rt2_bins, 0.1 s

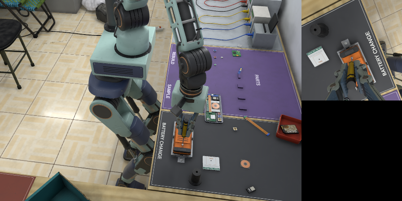R 267 -343 115, -1 0 -100, -99 16 1, 13. Base. Camera 246 -943 856, -11 69 -72, 99 15 0

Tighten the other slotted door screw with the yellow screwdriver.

0 128 127 128 127 126 150 255 128 128 128
